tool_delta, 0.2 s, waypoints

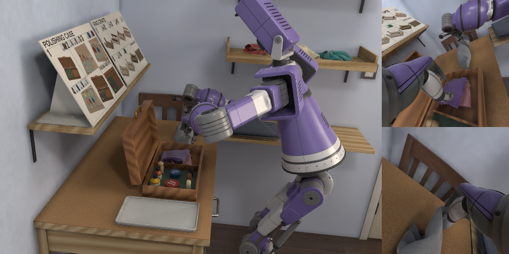R 16 749 1885, 1 99 13, 2 -13 99, 0, tips 14 43 122, 16 55 124, 7 45 63, -10 43 56. L 31 672 1457, -11 97 21, 44 24 -86, 24, tips 15 -20 125, 15 -74 126, 6 -43 75, -10 -40 66. Base. Camera 826, 2 39 92, 100 -5 0

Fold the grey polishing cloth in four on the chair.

R497511517502500504500t503513494i503484493m500500500r500499500 L513485508501499499501t500500500i500500500r500500500 B500500500
